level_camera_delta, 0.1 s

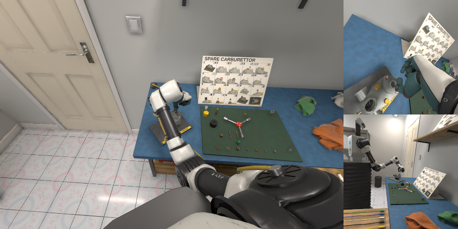R 41 559 528, 0 100 0, 50 0 87, 6, tips 17 32 107, 18 62 108, 7 43 74, -10 40 66, -21 39 59. Base. Head -26 49. Camera 694, 0 76 65, 100 0 0

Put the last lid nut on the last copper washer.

R499500500500500500500t500500500i500500500m500500500r500500500l500500500 B499499496 E501500
